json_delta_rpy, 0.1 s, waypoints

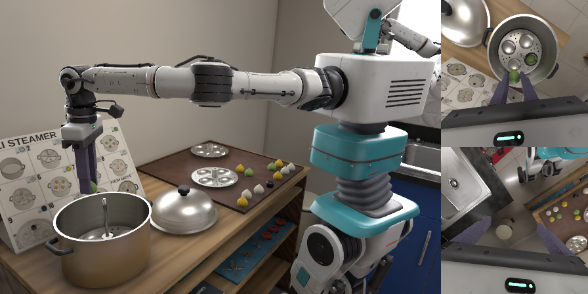R 300 -351 396, 0 0 -100, 34 94 0, 128. L 242 763 193, 0 0 -100, -86 50 0, 31. Base. Camera -519 868 558, 80 -51 -33, -52 -85 5

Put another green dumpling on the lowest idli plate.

{"right": {"position": {"x": -0.2, "y": 1.2, "z": 0.1}}, "left": {"position": {"x": -0.8, "y": -0.7, "z": -75.7}, "rotation": {"roll": 0.3, "pitch": -0.2, "yaw": -0.8}}}
